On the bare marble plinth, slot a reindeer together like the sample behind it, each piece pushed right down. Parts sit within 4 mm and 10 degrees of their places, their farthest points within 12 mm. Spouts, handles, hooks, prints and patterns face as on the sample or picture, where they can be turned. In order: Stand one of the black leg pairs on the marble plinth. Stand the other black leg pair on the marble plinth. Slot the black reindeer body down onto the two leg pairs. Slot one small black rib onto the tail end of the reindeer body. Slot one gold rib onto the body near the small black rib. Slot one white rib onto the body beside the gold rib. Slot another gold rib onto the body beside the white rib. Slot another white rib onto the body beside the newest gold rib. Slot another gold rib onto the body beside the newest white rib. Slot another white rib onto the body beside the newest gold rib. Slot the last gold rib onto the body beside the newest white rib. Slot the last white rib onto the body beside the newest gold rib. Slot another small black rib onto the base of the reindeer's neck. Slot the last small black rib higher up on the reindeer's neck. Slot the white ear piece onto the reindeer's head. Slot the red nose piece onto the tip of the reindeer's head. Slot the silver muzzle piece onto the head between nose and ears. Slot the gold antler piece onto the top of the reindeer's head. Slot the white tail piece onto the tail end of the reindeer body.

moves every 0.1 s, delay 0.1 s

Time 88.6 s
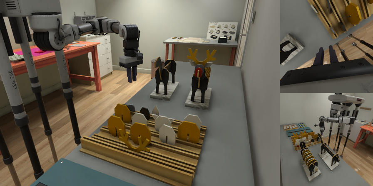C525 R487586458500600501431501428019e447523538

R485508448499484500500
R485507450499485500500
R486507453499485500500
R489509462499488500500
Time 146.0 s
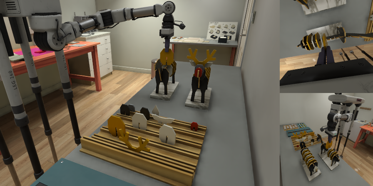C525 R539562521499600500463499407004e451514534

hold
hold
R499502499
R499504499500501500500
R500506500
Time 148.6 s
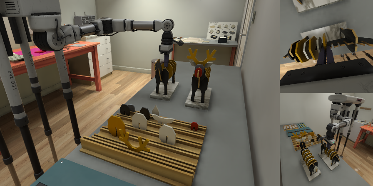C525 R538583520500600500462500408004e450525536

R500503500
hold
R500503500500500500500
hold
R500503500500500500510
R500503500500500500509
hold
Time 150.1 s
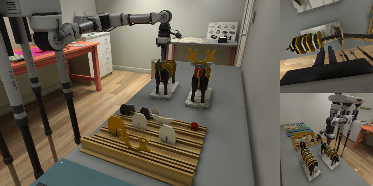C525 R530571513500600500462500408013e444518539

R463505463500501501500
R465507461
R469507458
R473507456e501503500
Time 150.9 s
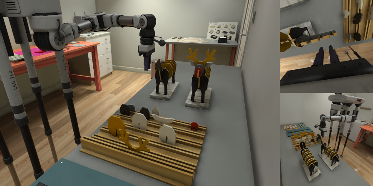C525 R507576475500600500460500408018e444518539

R490507449500501501500
R492507449
R492506449
R492506448499501500500
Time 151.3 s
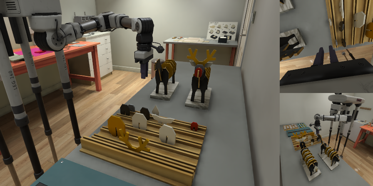C525 R503579452499600500460500409018e458517529

R492506449
R492507449
R492509449500501500500
R492512451e528508463
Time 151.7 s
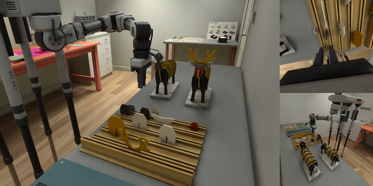C525 R500582430499600500458500409018e471517514

R493518457
R495524465
R497525476
R498524488
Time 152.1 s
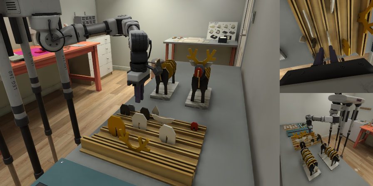C525 R498592414499600501458500409018e480523501

R499518496
R500511499
R500505500
hold
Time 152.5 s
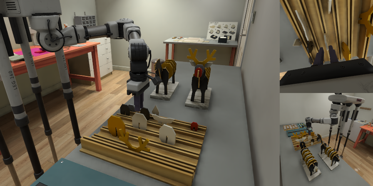C525 R497597413499600500458500409018e481525500

R500500500
hold
R500501500
R500504500
R500509500499501499500
R500514499
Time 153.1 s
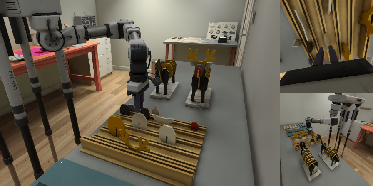C525 R497598413499600500458500409018e481526501

R500516500
R500513500
R501508500
hold
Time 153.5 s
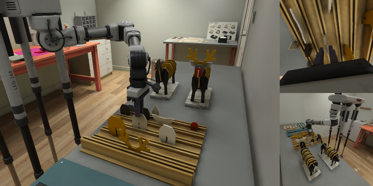C525 R497604413500600499457499410018e481529500

R500501500
R499500500500500500482
hold
R500500500
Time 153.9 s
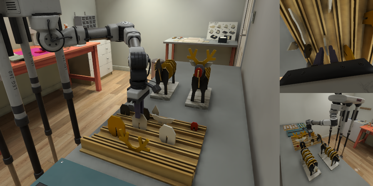C525 R497605413500600499457499410018e481529500

hold
hold
hold
hold
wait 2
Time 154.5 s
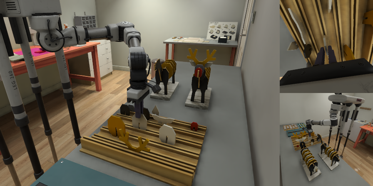C525 R497605413500600499457499410005e481529500

hold
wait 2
R500489500
R500478501
R500467507
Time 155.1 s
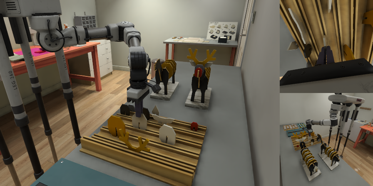C525 R497602413500600499457499410004e481527501

R499460516
R499461529
R499467540e477486534
R499474548500499500500e471490539
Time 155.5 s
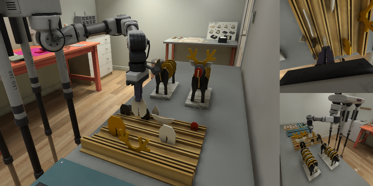C525 R497586422500600499457499410004e473519512

R498480551e467492540
R498482552501499500500e464493539
R498483553
R499483553
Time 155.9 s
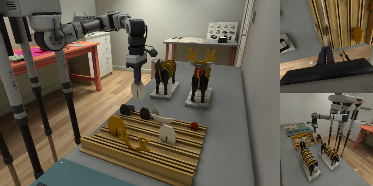C525 R496576445501600499459500409004e457515529

R499483553500499501500
R499483552
R499483552
R501483552501499500500
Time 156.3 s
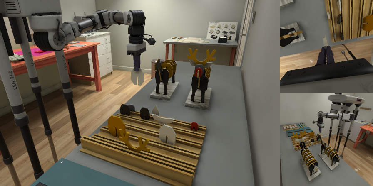C525 R495569468500600499459499409004e439514541

R504483552
R512482550
R519482548500499500500
R528483543
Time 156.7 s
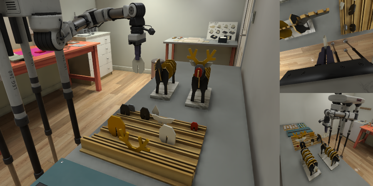C525 R499561490500600499460499408004e428513546

R536483537
R542484530
R546487525501499499500
R549491523
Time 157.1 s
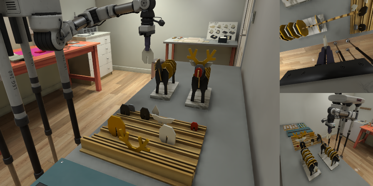C525 R514554506500600499461499408004e436511542

R549496521
R541508517
R530518512501499499500
R517521506
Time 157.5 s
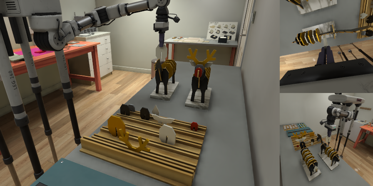C525 R533554515500600499462499408004e448512536

R508519501
R502514499
R501509499
R500506500
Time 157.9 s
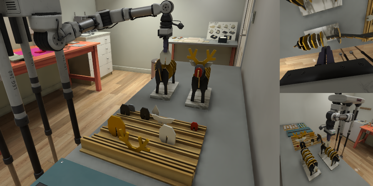C525 R536562516501600500463500407004e449515536

R500505500
R500503500
hold
hold
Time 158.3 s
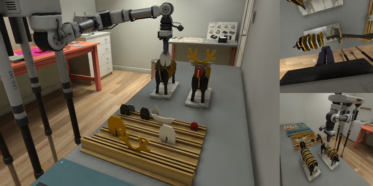C525 R536563516501600500463500407004e449516536

R500503499
R501505499499500501500
R501507499
R500509499500500500500
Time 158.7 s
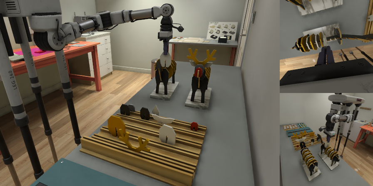C525 R536565515500600499463499407004e449517536

R500513500
R500518500
R500526501
R501532500
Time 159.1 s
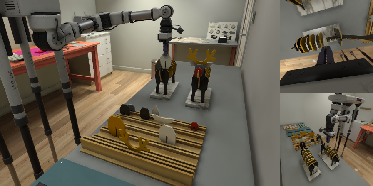C525 R536568515501600500463500407004e449518536

R501534500
R501534500
R500533500
R500533500
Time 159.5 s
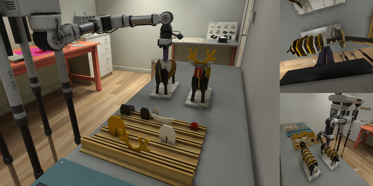C525 R536576515501600500463500407004e449522537

R501526500e501516501
R500519500
hold
hold
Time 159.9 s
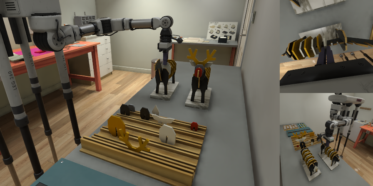C525 R536579515501600500463500407004e449525537

R501521500
R501527500
R501526500
R500521500
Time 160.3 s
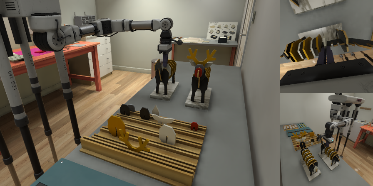C525 R536583515501600500463500407004e449527537

R500517500
R500515500
R500509500
R500505500
R500504500
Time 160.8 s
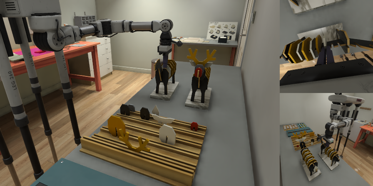C525 R536583515501600500462500407004e449527537

hold
hold
R500504500500500501510
R500504500500500501509
hold
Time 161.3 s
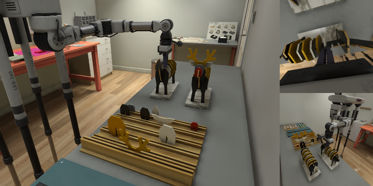C525 R536583515500600500462500407004e449526537

hold
hold
hold
R500494500
R500481500
